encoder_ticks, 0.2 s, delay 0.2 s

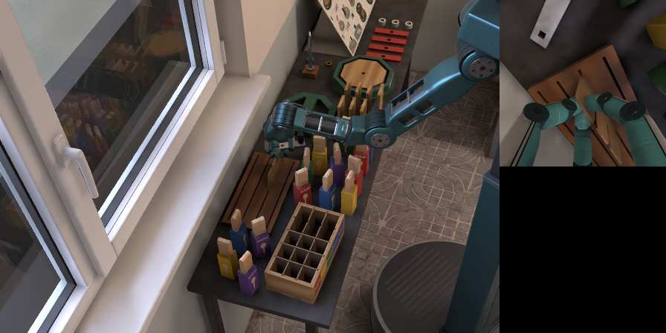R joints -44 35 73 -40 -89 -111, 510 315 76, 9 5 -99, -87 50 -5, 0, tips 0 -7 152, 10 6 152, -6 4 152. Torso joints 656. Base. Camera -586 1179 1527, 56 -39 -73, -64 -76 -9
1545,2451,2878,1598,1031,788,0,0,-7,152,10,6,152,-6,4,152,656,0,0,2048

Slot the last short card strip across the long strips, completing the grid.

1515,2455,3021,1534,976,676,0,0,3,147,-4,-2,144,6,-4,144,656,0,0,2048
